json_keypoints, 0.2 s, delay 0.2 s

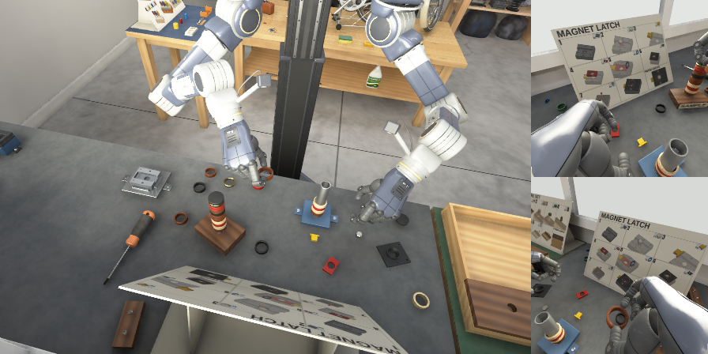R 510 -113 194, -1 51 -86, 100 1 0, 18, tips 17 23 107, 17 69 108, 6 45 63, -10 43 56, -22 42 51. L 544 101 133, -18 -48 -86, -94 34 0, 26, tips 17 -18 106, 16 -75 108, 6 -43 74, -10 -40 66, -21 -39 60. Base. Camera 953 -118 703, -65 1 -76, -4 100 5
{"right": {"points": [510.7, -174.5, 297.3, 490.7, -113.1, 194.4, 528.9, -112.7, 194.3], "thumb": [17.0, 23.3, 106.8], "index": [17.4, 68.6, 107.5], "middle": [6.2, 44.6, 62.9], "ring": [-10.1, 43.4, 55.6], "little": [-21.9, 41.6, 50.7]}, "left": {"points": [565.6, 158.8, 235.5, 522.8, 108.4, 132.9, 565.7, 92.9, 132.7], "thumb": [16.7, -18.5, 106.3], "index": [16.2, -74.8, 108.1], "middle": [6.2, -43.3, 73.9], "ring": [-9.6, -40.4, 66.0], "little": [-21.4, -38.8, 59.7]}, "base": [0.0, 0.0, 0.000]}

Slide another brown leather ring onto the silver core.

{"right": {"points": [496.2, -73.6, 289.9, 481.2, -12.2, 187.2, 504.3, -10.9, 187.3], "thumb": [16.7, 26.5, 105.2], "index": [18.1, 63.2, 105.4], "ring": [-10.2, 43.7, 55.4], "little": [-21.5, 41.6, 50.7]}, "left": {"points": [565.8, 159.1, 235.5, 523.1, 108.6, 132.8, 565.6, 93.3, 132.7], "thumb": [16.7, -18.4, 106.3], "index": [16.0, -74.9, 108.0], "middle": [6.2, -43.4, 73.5], "ring": [-9.6, -40.8, 65.4], "little": [-21.2, -38.8, 59.8]}, "base": [-0.1, 0.0, 0.001]}
